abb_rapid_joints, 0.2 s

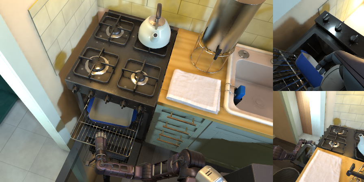R joints 24 -4 1 77 -78 -81 73, 531 -324 606, 9 -62 -78, 21 -75 63, 40, tips 13 12 104, 17 67 106, 3 64 105, -11 65 102, -23 64 92. Torso joints 423. Camera 351 84 1869, -1 -52 -85, -99 -10 7
MoveAbsJ [23.8,-3.6,1.4,77.3,-77.7,-80.9,72.6], vmax, fine, tool0;
g_MoveTo 40.5;
Set_thumb [13.0,12.5,104.4];
Set_index [17.5,67.3,105.6];
Set_middle [3.5,63.8,105.1];
Set_ring [-10.6,65.3,102.0];
Set_little [-22.9,64.3,91.6];
Set_torso [423.4];

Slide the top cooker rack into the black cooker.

MoveAbsJ [29.5,-7.8,2.1,70.2,-74.9,-81.5,74.1], vmax, fine, tool0;
g_MoveTo 32.3;
Set_thumb [13.0,16.5,104.4];
Set_index [17.5,62.3,105.6];
Set_middle [3.5,58.8,105.1];
Set_ring [-10.6,60.2,102.0];
Set_little [-22.9,59.3,91.6];
